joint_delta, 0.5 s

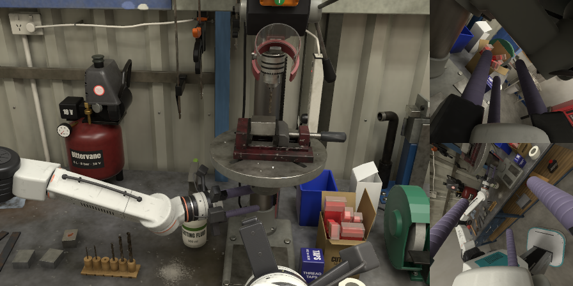R joints 144 85 91 132 97 80 1, 426 -199 1404, 61 60 -52, 64 -76 -13, 116. L joints 99 58 67 106 -38 35 172, 804 208 1162, 94 -34 1, -19 -50 85, 51. Torso joints 785. Camera 124 -455 1776, 57 69 -44, 77 -64 0

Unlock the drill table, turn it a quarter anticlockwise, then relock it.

R501506501505501501500500 L498514536536583506411500 T502
